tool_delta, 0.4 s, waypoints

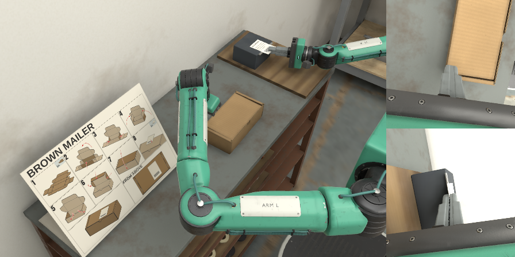R 310 979 1319, -95 7 30, -6 -100 5, 0. L 49 955 945, 22 93 31, 82 0 -57, 0. Base. Camera 1891, 0 74 68, 100 0 0

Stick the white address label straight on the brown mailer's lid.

R505507487501499500499 L500500500500500500501 B500500500
